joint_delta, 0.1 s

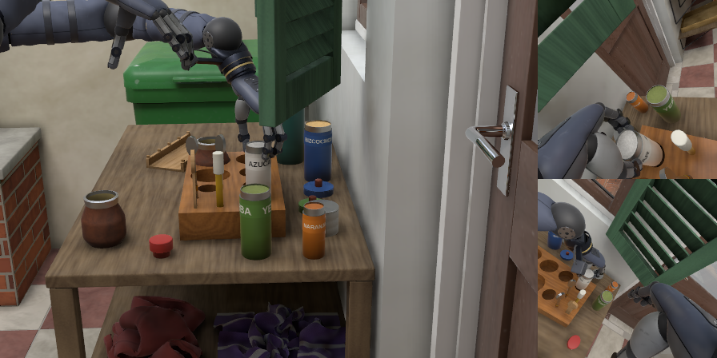R joints 111 40 -78 114 79 -96 72, 495 -119 1082, 0 0 -100, 100 0 0, 96, tips 15 -12 123, 21 106 124, 4 106 125, -13 107 122, -28 104 102. L joints 90 19 -91 68 87 -52 6, 667 4 888, -1 0 -100, -71 71 1, 41, tips 15 -18 124, 24 -73 125, 6 -74 125, -10 -42 56, -22 -42 51. Torso joints 589. Base. Camera 660 -1322 1321, 2 94 -35, 100 -3 -1

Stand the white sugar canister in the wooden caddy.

Rt500500500 L498501499502497502502485t502478495i498514497m500510497r500500500l500500500 B500500500
